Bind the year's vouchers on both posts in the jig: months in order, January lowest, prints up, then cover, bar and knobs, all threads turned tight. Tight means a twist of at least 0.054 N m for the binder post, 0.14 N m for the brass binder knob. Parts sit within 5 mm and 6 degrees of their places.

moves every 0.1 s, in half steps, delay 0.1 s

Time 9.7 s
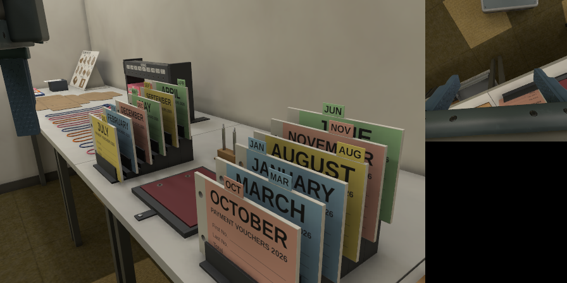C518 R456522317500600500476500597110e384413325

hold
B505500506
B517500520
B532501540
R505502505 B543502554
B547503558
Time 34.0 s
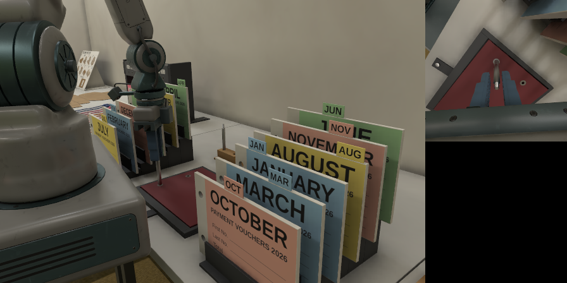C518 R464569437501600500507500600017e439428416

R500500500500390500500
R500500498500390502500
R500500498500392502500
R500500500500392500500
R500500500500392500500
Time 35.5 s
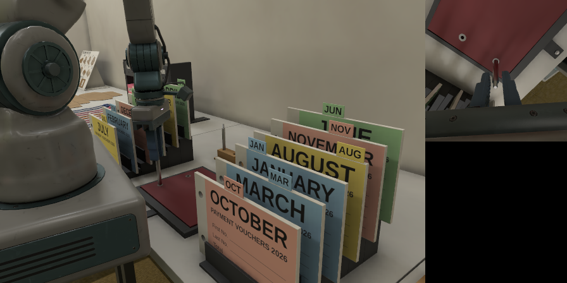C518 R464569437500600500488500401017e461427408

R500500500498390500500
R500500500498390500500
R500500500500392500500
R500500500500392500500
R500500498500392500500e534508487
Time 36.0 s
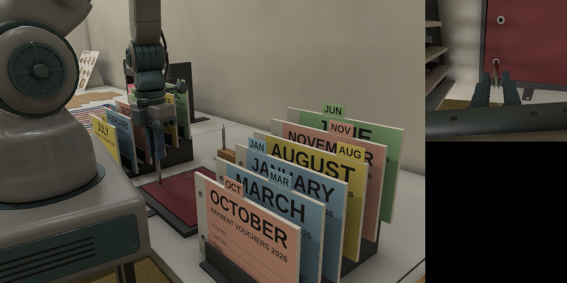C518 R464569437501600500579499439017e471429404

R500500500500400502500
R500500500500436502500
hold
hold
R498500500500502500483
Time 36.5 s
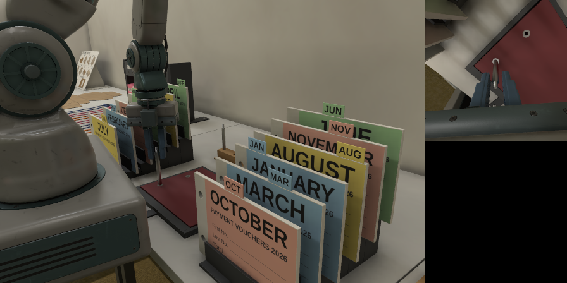C518 R464569437500600500600500493017e478431402

hold
hold
hold
R500500500500508500500
R500500500500546500500
R500500500500586500500
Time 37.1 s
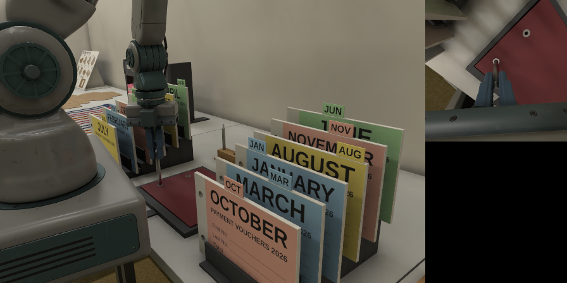C518 R464569437500600500600500490008e478431402

R500500500500604500500
R500500498500608498500
R500500498500610500500
R500500500500610500500
R500500500500608500500e457492516
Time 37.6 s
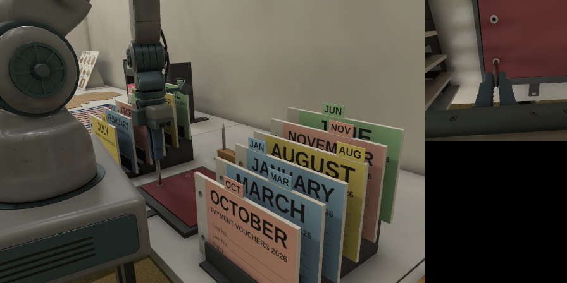C518 R464569437500600500552500415008e469428405

R500500500500608500500
R500500500500610500500
R500500500500610500500
R500500500500608500500
R500500500500608500500
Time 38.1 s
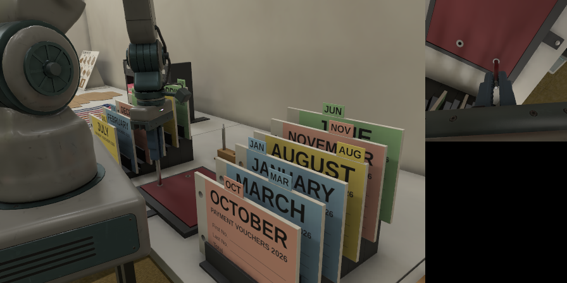C518 R464569437500600500453500412008e460427408

R500500500500608500500
R500500500500608500500
R500500500500608500500
R500500500500610500500
R500500500500610500500
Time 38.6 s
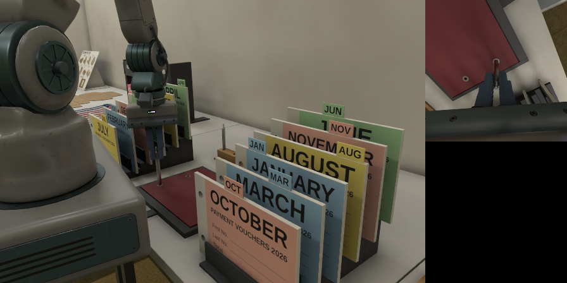C518 R464569437500600500400500494008e453427411

R500500500500608500500
R500500500500608500500
R500500500500608500500
R500500500500608500500
R500500498500608500500
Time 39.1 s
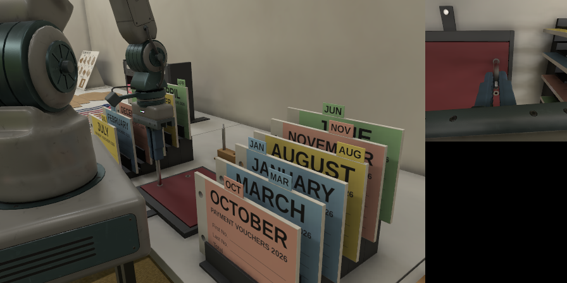C518 R464569437500600500444500583008e445428414

R500500498500610500500e460506513
R500500498500610500500
R500500500500608498500
R500500500500608500500
R500500500500608500500
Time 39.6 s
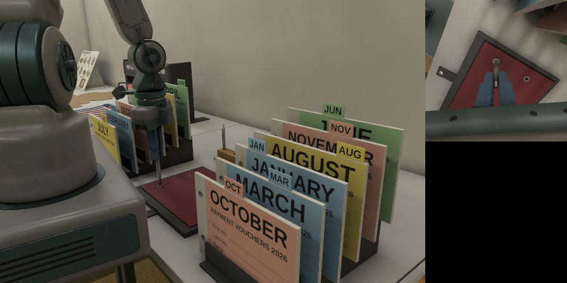C518 R464569437500600500542500591008e435429417

R500500500500608498500
R500500500500608498500
R500498500500610500500
R500498500500610500500e453520516
R500500500500602498500
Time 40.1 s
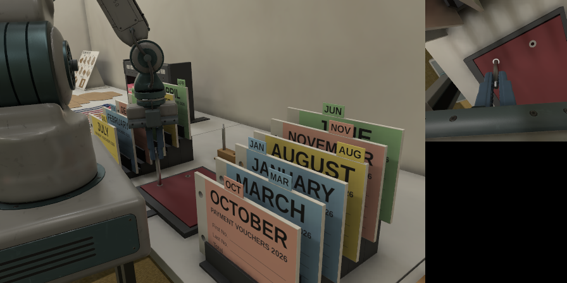C518 R464569437500600500599500511008e425433420

R500500498500562498500
R500498498500522500500
hold
hold
hold
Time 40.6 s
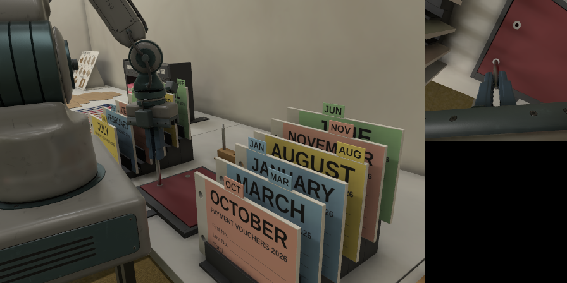C518 R464569437500600500593500463008e419436422

hold
hold
R500498498
hold
hold
R500498500500500500510
R500498500500500500509
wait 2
R500500498500492500500
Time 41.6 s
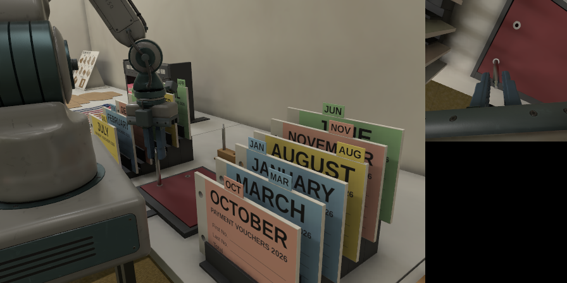C518 R464569437500600500593500463017e419435422

R500500498500454500500
R500500500500414500500
R502500500500394500500
R500500500500392500500
R500498500500392500500
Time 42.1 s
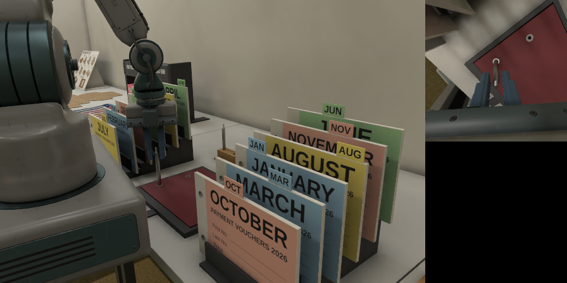C518 R464569437500600500599500516017e426432420

R500498500500390500500e532488488
R500500500500390500500
R500500500500390500500
R500500500500390500500
R500500498500392500500
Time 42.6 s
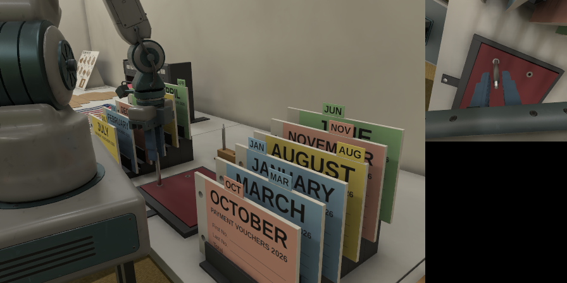C518 R464569437500600500537500593017e436429417

R500500498498392500500
R500500500498392500500
R500500500500390500500
R500500500500390500500
R500500498500392500500
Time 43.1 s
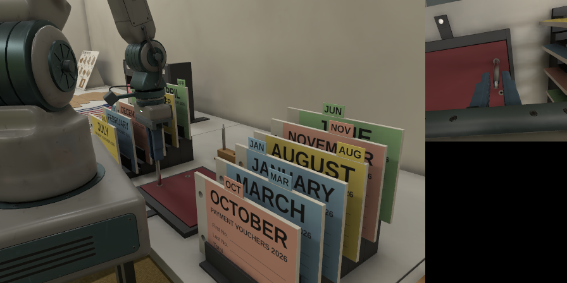C518 R464569437501600500439500579017e445427414

R500498500500392500500
R500498500500392500500
R500500500498392500500
R500500500498392500500
R500500500500392500500
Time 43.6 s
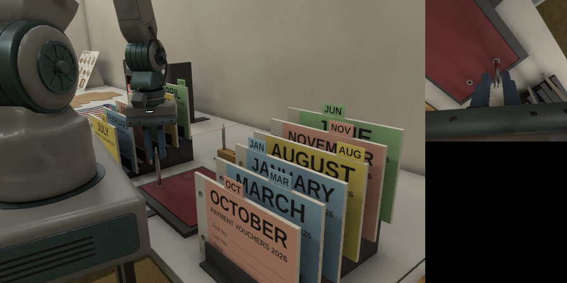C518 R464569437501600500401501489017e453427411

R500500498500392500500
R500500498500390500500
R500500500500390500500
R502500500500392500500e523502491
R500500500500392500500
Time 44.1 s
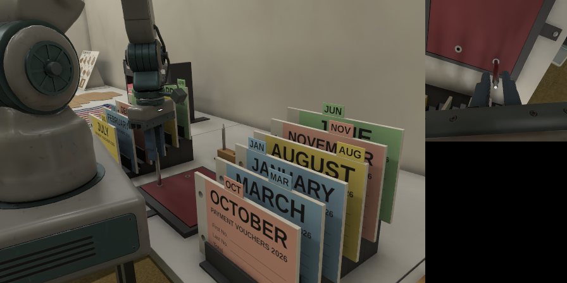C518 R464569437501600500459500409017e460427408

R500500500498392500500
R500500500498392500500
R500500500500392500500
R500500500500392500500
R500500500500390500500
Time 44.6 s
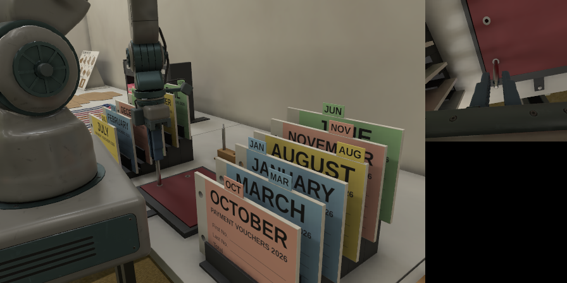C518 R464569437501600500556499417017e468428405

R500500500500390500500
R500500500500400502500e534510487
R500500500500438502500
R500500500500478500500
hold
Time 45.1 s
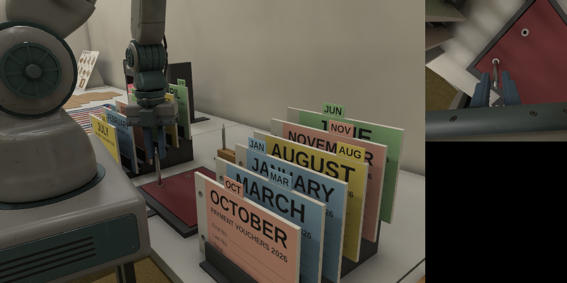C518 R464569437500600500600500491017e477430402

R500500498500500500483
hold
hold
hold
R500500500500508500500
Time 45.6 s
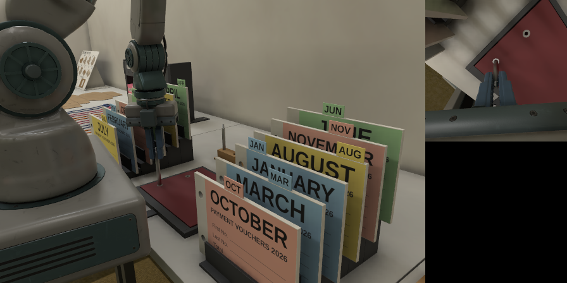C518 R464569437500600500600500493008e477430402

R500500500500546500500
R500500500500588500500
R500500500500606500500
R500500500500608500500
R500500500500610500500
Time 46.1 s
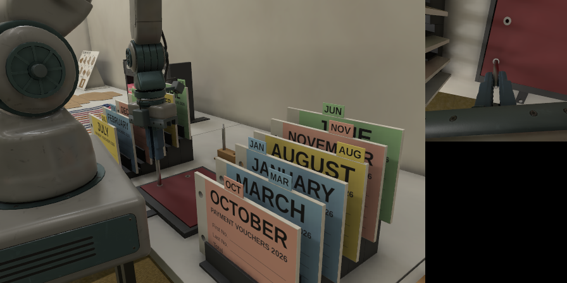C518 R464569437500600500576500435008e472429404

R500500500500610500500
R500500500500608500500
R500500500500608500500
R500500500500610500500
R500500500500610500500
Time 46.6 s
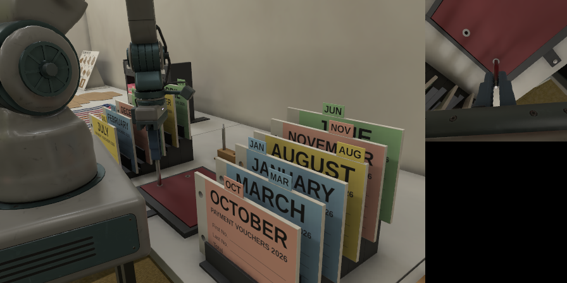C518 R464569437500600500483500402008e463427407

R500500500500608500500
R500500500500608500500
R500500500500608500500
R500500500500608500500
R500500500500608500500
